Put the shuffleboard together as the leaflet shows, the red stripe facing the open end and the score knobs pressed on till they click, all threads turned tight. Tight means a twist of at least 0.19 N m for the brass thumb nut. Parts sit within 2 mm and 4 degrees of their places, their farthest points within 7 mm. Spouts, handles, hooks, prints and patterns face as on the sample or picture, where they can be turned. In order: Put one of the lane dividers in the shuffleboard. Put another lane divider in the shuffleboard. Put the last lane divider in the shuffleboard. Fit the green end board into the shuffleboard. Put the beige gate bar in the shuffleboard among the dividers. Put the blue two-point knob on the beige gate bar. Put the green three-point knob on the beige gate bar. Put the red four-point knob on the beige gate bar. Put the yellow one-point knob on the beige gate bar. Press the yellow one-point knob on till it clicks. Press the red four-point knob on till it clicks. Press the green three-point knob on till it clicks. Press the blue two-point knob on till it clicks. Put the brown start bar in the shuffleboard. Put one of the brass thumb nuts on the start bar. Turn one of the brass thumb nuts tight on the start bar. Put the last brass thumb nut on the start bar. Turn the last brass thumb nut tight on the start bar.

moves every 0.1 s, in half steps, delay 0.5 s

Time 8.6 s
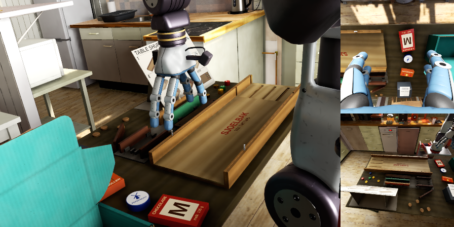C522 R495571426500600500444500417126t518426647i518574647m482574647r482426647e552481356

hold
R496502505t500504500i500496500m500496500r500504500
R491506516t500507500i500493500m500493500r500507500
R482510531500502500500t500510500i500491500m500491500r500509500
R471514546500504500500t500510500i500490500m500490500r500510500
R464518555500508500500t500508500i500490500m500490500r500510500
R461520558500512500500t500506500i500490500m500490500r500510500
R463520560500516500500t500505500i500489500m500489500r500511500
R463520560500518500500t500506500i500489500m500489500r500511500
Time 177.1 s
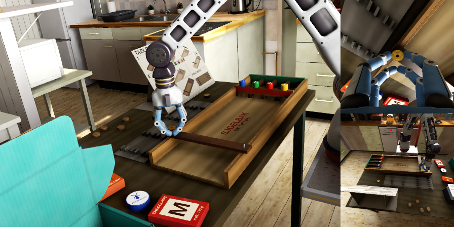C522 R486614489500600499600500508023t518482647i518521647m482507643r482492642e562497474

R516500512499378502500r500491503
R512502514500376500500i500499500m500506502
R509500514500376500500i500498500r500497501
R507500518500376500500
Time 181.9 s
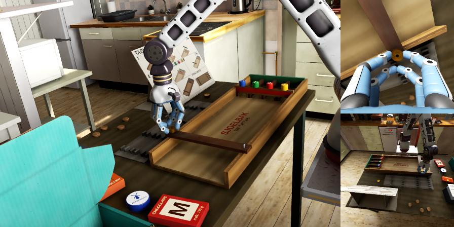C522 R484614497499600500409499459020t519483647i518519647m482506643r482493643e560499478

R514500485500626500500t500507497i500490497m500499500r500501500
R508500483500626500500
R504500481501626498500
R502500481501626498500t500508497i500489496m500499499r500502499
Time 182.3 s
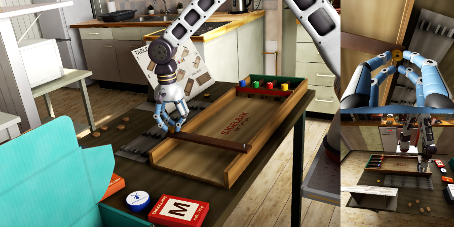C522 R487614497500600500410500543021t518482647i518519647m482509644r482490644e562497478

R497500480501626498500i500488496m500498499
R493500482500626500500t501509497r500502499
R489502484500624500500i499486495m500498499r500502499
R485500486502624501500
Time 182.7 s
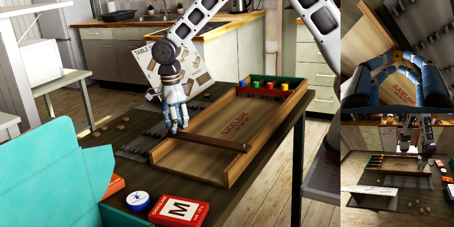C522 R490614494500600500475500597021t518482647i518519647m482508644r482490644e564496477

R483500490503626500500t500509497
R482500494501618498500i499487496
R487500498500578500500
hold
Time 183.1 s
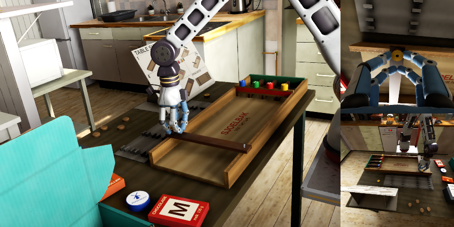C522 R489614491500600499558500582021t518482647i518519647m482507643r482492643e564496475

R500500500500506500500
Rt500508497i500488495m500500501r500500501
Rt500507498i500488496m500501501
Rt500504499i500494498r500499500
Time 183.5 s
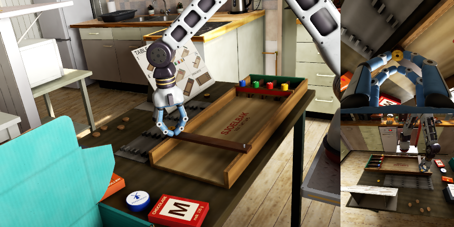C522 R486614489500600500599500514020t518483646i518519647m482507643r482492643e562497474

Rt500501500i500500501m500499499r500500499
R500500500500498500500t500500499i500501500m500500499
R500500500500496500500t500499500r500499500
R502502501500492500500i500501500m500502500
R503500500500484500500t500499500i500501500m500502500r500498500
R506500502500458500500t500495500i500505500m500506501r500494501
R512500504499418502500i500504499m500511502r500490502
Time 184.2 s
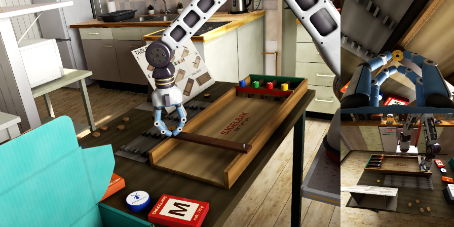C522 R486614489500600500600500507023t518482647i518520648m482507643r482491643e561497474

R517500508499390502500m500512503r500490503
R516500509499378502500i500499499m500509502r500492502
R512500514500376500500i500499500m500506502r500495501
R510500517500376500500t500501500r500497501
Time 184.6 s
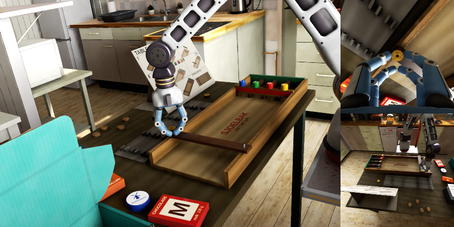C522 R486614489500600500599500516026t518480647i518522647m482509643r482490643e562497474

R507500518500376500500
R501500518498376499500
R498500519498374499500r500499500
R494500518500374500500
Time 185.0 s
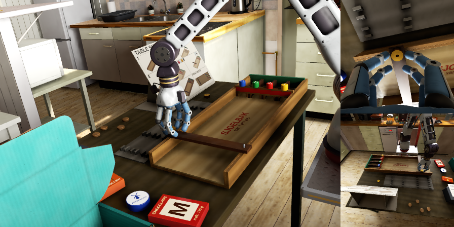C522 R489614490500600500562501579033t518476647i518524646m482521646r482479646e564496475

R491500516499376502500
R485500514499376502500
R484500511500376500500
R482500507500376500500
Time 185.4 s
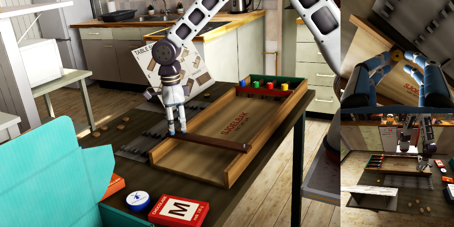C522 R490614494500600500481500598031t518477647i518524646m482523647r482477647e564496476

R482500504500376500500
R481502498498376499500
R482500494500376500500
R484500491499376502500
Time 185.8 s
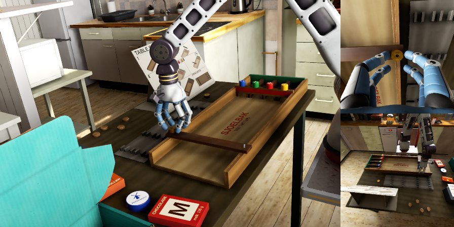C522 R488614497500600500413500549031t518477647i518524646m482523647r482476647e563497478

R486498489499376502500
R486500485498376499500
R490500483500376500500
R496502482500374500500
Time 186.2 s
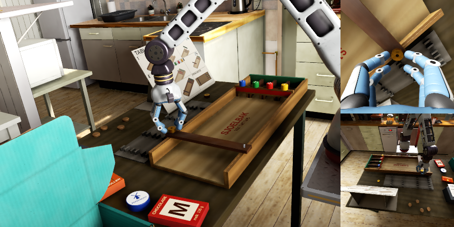C522 R484614497500600500406500466031t518477647i518524646m482523647r482476647e560499478

R502500481499376502500
R504500481498376499500
R508500483500376500500
R509502484500376500500
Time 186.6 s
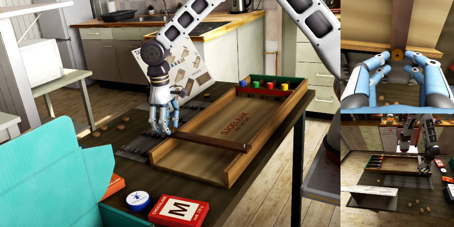C522 R481614494500600500474500403031t518477647i518524646m482523647r482476647e558500477

R511500488499402502500
R506498495497446500500
hold
hold
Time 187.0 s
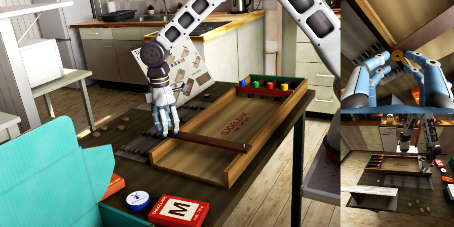C522 R481614491500600500547500412031t518477647i518524646m482523647r482476647e559499476

hold
Rt500504500i500497500m500496500r500504500
Rt500506500i500495500m500495500r500505500
Rt500506500m500495500r500505500
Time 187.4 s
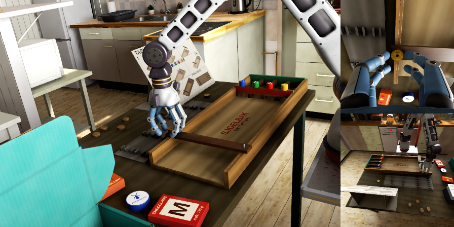C522 R483614489500600499587500451031t518477647i518524646m482523647r482476647e560498475

Rt500503500i500499500m500495500r500505500
Rt500500499m500495500r500505500
Rm500495500r500505500
Rm500495500r500505500
Rm500495500r500505500
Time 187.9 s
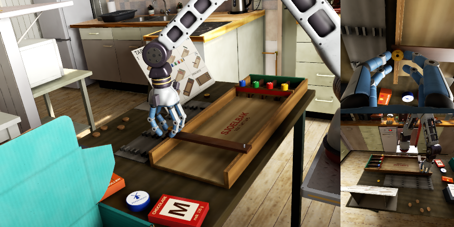C522 R483614489500600499587500450025t518481647i518521647m482519647r482480647e560498475

Rm500495500r500505500
Rm500495500r500505500
Rm500495500r500505500
Rm500498500
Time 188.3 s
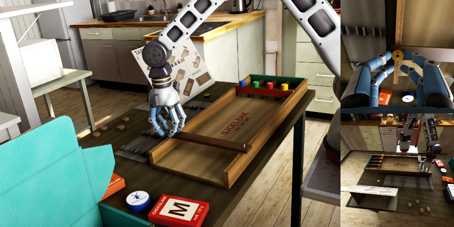C522 R483614489500600499587500450025t518480647i518522647m482514647r482486647e560498475

Rt500513495i500480492m500482490r500518490
Rt500526488i500463481m500467477r500533477
Rt500534481i500453470m500458464r500542465
R500500500t500532481i500455470r500540466
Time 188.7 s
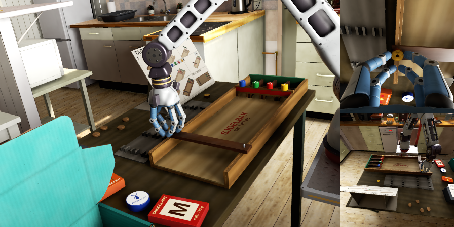C522 R483614489500600499587500450025t518480647i518522647m482508647r482491647e560498475

R498500503503524500500t500532481i500455470m500458466r500541466
R492500507503570500500m500459466
R489498512503606500500
R491498516500620500500
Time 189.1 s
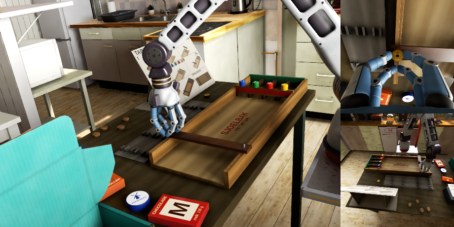C522 R483614489500600499587500450020t518483646i518519646m482505645r482495645e560498475

R494500518500620500500
R498500519500620500500
R501498518503622500500
R505498516503622500500
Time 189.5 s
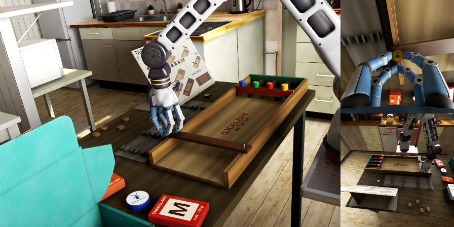C522 R482614490500600500568500427019t518484645i518518646m482504645r482495645e559499475

R508500516502622501500
R512500514500620500500
R514498511500620500500
R517500508500622500500
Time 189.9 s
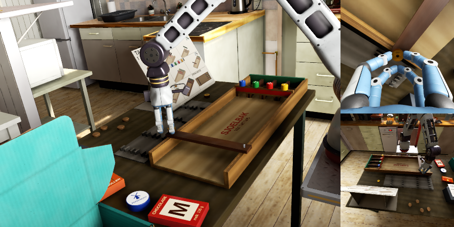C522 R481614494500600500481500402019t518484645i518519646m482504645r482495645e558500477

R519500504502622501500
R519498502500622500500
R518500496501622498500
R518500493501622498500
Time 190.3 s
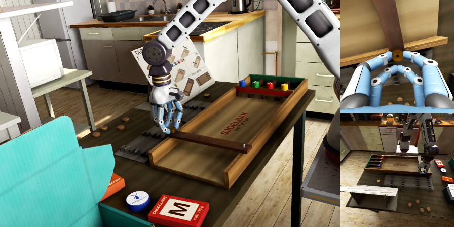C522 R483615497500600500415500448019t518484645i518518646m482504645r482495645e560499478

R516500489500620500500
R512500487500620500500
R509500484500622500500
R506500482500622500500
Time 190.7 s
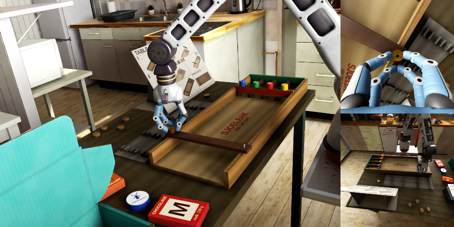C522 R487615498500600500402500519019t518484645i518518646m482504645r482495645e562498478

R502500481500622500500
R499500482500622500500
R496500485500610500500
R496500489500586500500
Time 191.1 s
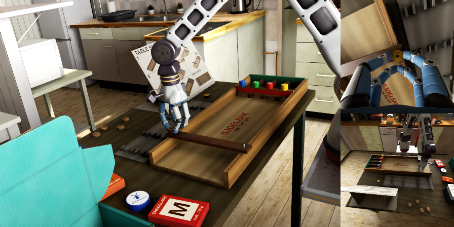C522 R489615495500600500448500585019t518484645i518518645m482504645r482495645e564496477

R496500492500564500500
R496500495500550500500
R498500496500536500500
R500500497500520500500
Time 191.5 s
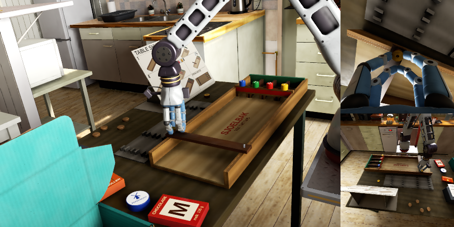C522 R490615492500600500529500596018t518484645i518518646m482504645r482495645e564496475

hold
Rt502532481i499455471
Ri499455471
Rt502525488i499464481m500467477r500533477
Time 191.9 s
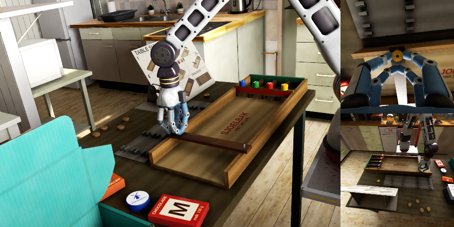C522 R489615490500600500565500576018t517484645i518518645m482504645r482496645e564496475

R502498501500498500500t501509497i499486496m500487494r500513494
R502498501500494500500t500499500i500500501m500499500r500501500
R502500501500492500500i500501500m500500499r500500499
Rt500500499m500500499r500500499
R500500500500498500500t500500499i500500499m500500499r500500499
Rt500498500i500502500m500502500r500498500
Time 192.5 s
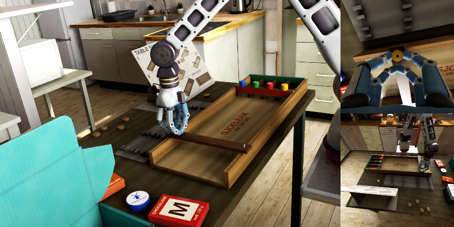C522 R488615490499600500569500572018t517484645i518518646m482505645r482495645e564496475

R500498500t501493500i500507500m500508500r500492500
R500496500t502491501i500510500m500514501r500486501
R500486500i500507500m500515501r500485501
R502476501t501498500i500502500m500511501r500489501
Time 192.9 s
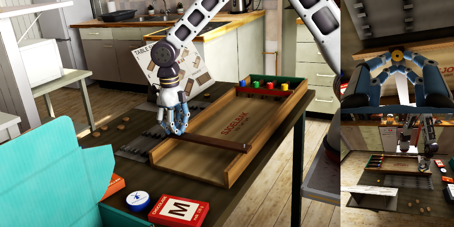C522 R489614490500600500566500575024t516481646i518520646m482507645r482493645e564496475

R505462514500498500500t500501500i500499500
R509458532500496500500t500502500i500498500m500503500r500497500
R519468562500488500500i500497500
R529484589500478500500
R538498613500462497500t500501500
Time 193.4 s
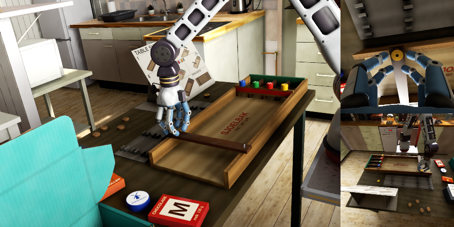C522 R489613490500600500566500575040t518472646i518529646m482519646r482481646e564496474

R540506627501446498500
R542512634500438500500
R544510635500436500500
R543512637500434500500
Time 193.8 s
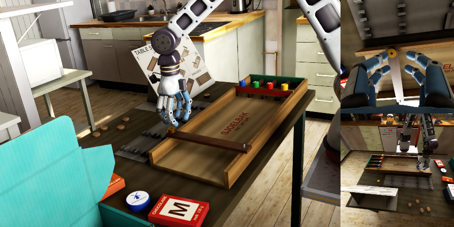C522 R491606496499600500563500578037t518474646i518527646m482525647r482475646e569493476

R543512637500434500500
R544512635500434500500
R542512634500434500500
R542512634502434501500
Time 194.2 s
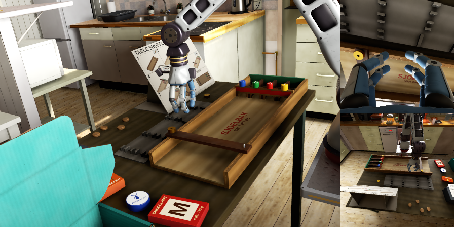C522 R498607521500600500534500594035t518475646i518526646m482525646r482475646e571494486

R543512637502434501500
R544510635503434500500
R542512634501434498500
R541512628500440500500
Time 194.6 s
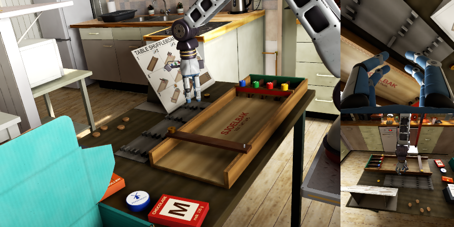C522 R507609548500600499490501599035t518475646i518526646m482525646r482475646e572498499

R537514620500448500500
R534514605502462501500
R527520588503476500500
R520526563503488500500
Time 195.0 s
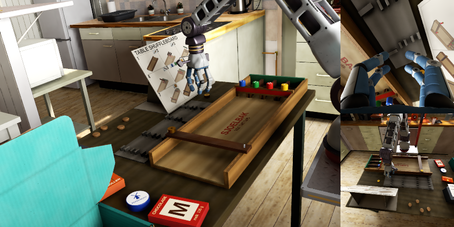C522 R515611575500600500447500585035t518475646i518526646m482525646r482475646e572505514

R512528541
R506522519500500500500
R502514507
R500506500
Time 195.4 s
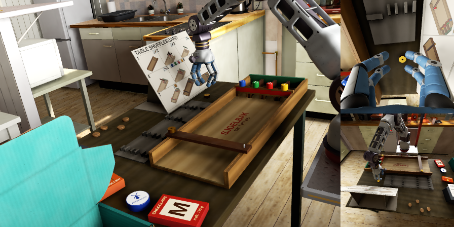C522 R523614600500600500420500561035t518475646i518526646m482525646r482475646e573516528

hold
hold
hold
R500512500
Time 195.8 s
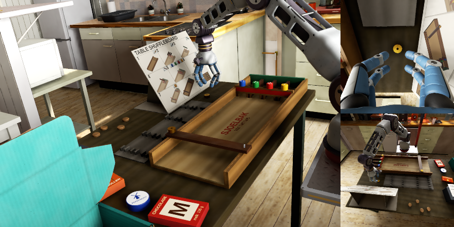C522 R526619609500600500417500556035t518475646i518526646m482525646r482475646e573522535

R498526499
R498544499
R498548499
R500542500
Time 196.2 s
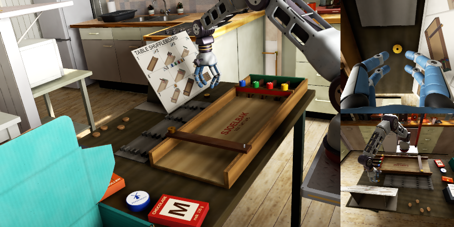C522 R526620609500600500417500556035t518475646i518526646m482525646r482475646e573523535

R500528500
hold
R500504500
hold
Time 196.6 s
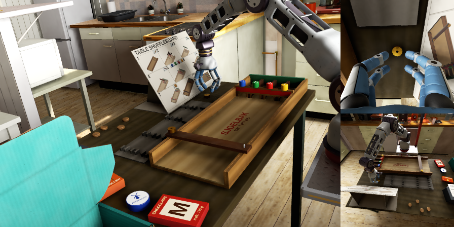C522 R526626609500600500418500557035t518475646i518526646m482525646r482475646e573524536

hold
Rt500503500i500497500m500497500r500503500
Rt500506500i500494500m500495500r500505500
Rt500504500
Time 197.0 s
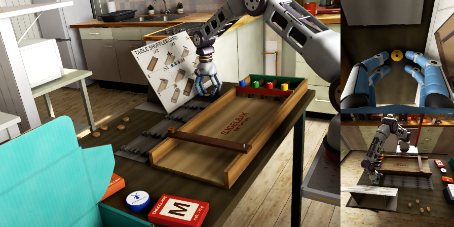C522 R526631609500600500418500557035t518475646i518526646m482525646r482475646e572527537

Rt500504500m500495500r500505500
Rt500504500i500496500m500495500r500505500
Ri500496500
Rt500502499i500496499m500497499r500503499
Rt500507497i500489496m500490496r500509496
